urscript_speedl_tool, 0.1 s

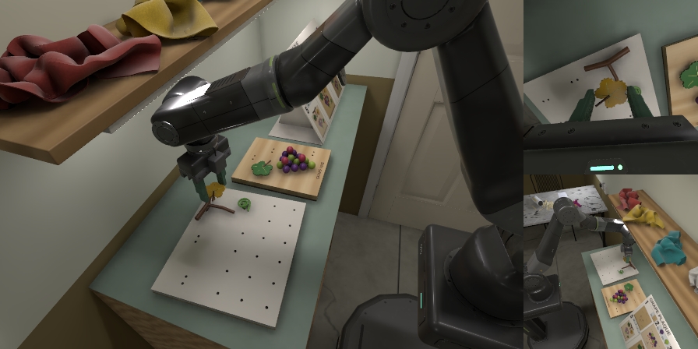R -144 471 456, 0 100 -1, 56 1 83, 52. Base. Camera 583, -4 69 72, 100 6 0

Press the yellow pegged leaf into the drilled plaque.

speedl(in_tool([0.018, 0.235, -0.001, 0.03, -0.01, 0.03]), a=5)
rq_move(158)
set_base([0.000, 0.000, 0.00])
